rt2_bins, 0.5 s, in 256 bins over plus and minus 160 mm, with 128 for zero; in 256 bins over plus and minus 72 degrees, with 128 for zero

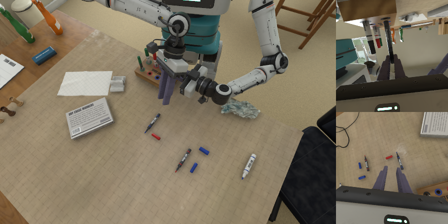R 506 -17 1026, 50 -14 -86, -69 -66 -30, 29. L 359 -52 1030, -36 -93 -2, 93 -36 0, 13. Camera 815 112 1598, -41 -16 -90, -23 97 -7

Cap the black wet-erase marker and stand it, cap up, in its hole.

0 128 128 128 128 128 128 197 128 129 105 128 128 128 254
